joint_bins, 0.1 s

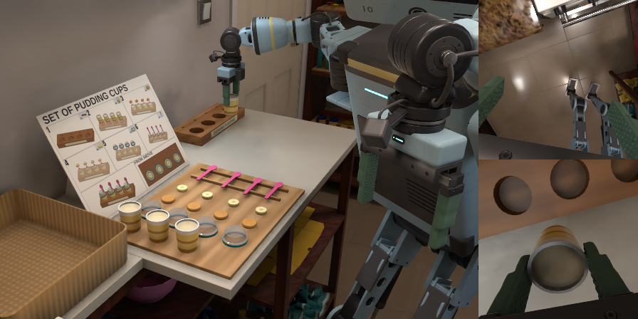R joints 97 124 -89 89 96 -81 24, 115 -744 979, -2 0 -100, -86 -51 2, 54. L joints -15 140 40 80 129 -91 22, 507 362 1225, 0 0 -100, 0 -100 0, 110. Torso joints 462. Base. Camera 970 736 1560, -47 -77 -43, -86 51 2

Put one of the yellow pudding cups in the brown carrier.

130 122 126 105 130 126 111 113 128 128 128 128 128 128 128 255 128 128 128 128
